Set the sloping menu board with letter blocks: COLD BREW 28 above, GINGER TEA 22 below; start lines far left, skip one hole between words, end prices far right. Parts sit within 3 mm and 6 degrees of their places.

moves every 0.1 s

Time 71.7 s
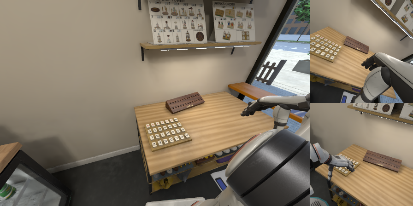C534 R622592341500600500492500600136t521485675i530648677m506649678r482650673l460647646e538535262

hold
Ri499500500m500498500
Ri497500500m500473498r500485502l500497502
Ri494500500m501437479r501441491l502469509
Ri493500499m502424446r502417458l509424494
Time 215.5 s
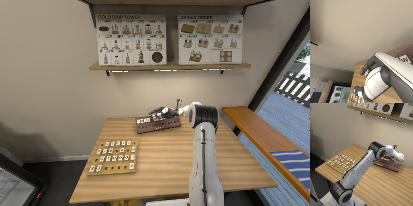C534 R492648422409504460466544583026t521533676i521600678m509561605r486557593l470556584e550575334

R479505485461491497500
R480505485461493493500
R480505484461494489500
R481504484462496486500
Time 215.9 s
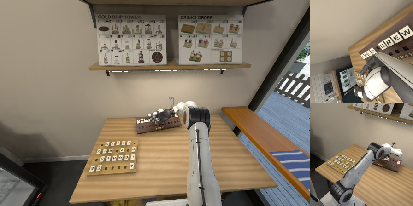C534 R485649416412487454464581546026t521533676i521600678m509561605r486557593l470556584e545579337

R481504483463498483500
R481503483465499480500
R482503484468501477500
R482503484469503475500
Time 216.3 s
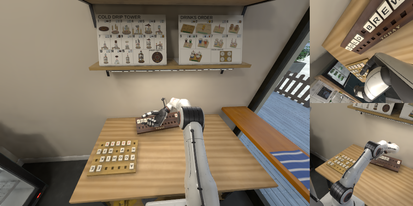C534 R476651408408491463495599487026t521533676i521600678m509561605r486557593l470556584e538578337

R482502484471504474500
R482502483474506471500
R482502484477508470500
R481502484478510469500
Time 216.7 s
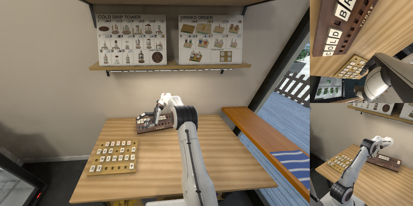C534 R469653403405514472527584453026t521533676i521600678m509561605r486557593l470556584e530576335

R481503484480511468500
R480503484483512467500
R480504485485514467500
R479505485487515467500
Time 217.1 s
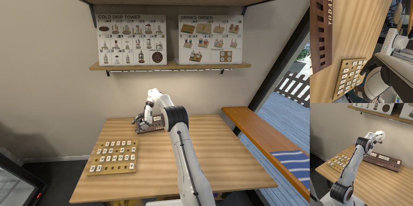C534 R461657397420557482548542423026t521533676i521600678m509561605r486557593l470556584e519576334

R479507485490516467500
R479509485493517467500
R479511485495518468500
R479515485496520468500
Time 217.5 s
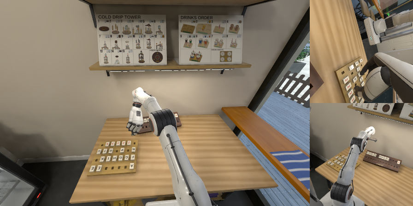C534 R453663391455589490538509408026t521533676i521600678m509561605r486557593l470556584e506581333

R480520487498520469500
R481527487501519472500
R484533489502516477500
R492535494502510487500
